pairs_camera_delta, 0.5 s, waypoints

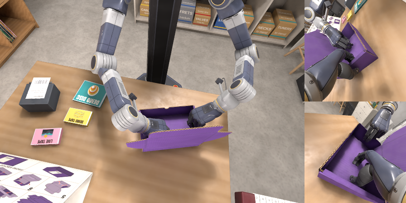R 13 135 732, -5 51 86, 99 -9 11, 39, tips 12 19 124, 24 73 124, 6 74 125, -10 40 64, -21 40 57. L 193 101 734, -4 69 73, 99 -7 12, 3, tips 14 -40 123, 22 -58 123, 6 -58 124, -10 -43 56, -22 -42 51. Base. Camera 1475, 5 -50 -86

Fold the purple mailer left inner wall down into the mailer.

R: position x=-3 y=+5 z=+16 rotation rx=+0.5 ry=+0.1 rz=+0.0 grip=-1 thumb thumb_x=+4 thumb_y=+2 thumb_z=+0 index index_x=+0 index_y=+0 index_z=+0 middle middle_x=+0 middle_y=+1 middle_z=+0 ring ring_x=+0 ring_y=+0 ring_z=-1 little little_x=+1 little_y=+0 little_z=+0 | L: position x=-2 y=+2 z=+2 rotation rx=+4.4 ry=+4.7 rz=-2.3 grip=-2 thumb thumb_x=+6 thumb_y=-31 thumb_z=-16 index index_x=-1 index_y=+10 index_z=-4 middle middle_x=-1 middle_y=+14 middle_z=-8 ring ring_x=+0 ring_y=+0 ring_z=-1 little little_x=+1 little_y=+0 little_z=+0 | base forward=+0 left=+0 turn_left=+0.0
